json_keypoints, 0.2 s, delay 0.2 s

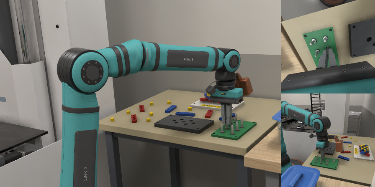R 683 -89 43, 0 0 -100, -21 98 0, 6. Camera -495 -1001 549, 63 74 -25, 74 -66 -8
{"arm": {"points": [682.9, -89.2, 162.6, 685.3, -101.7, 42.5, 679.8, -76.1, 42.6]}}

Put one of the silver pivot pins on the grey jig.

{"arm": {"points": [668.0, -28.6, 218.9, 669.9, -38.2, 98.8, 665.7, -18.4, 98.9]}}
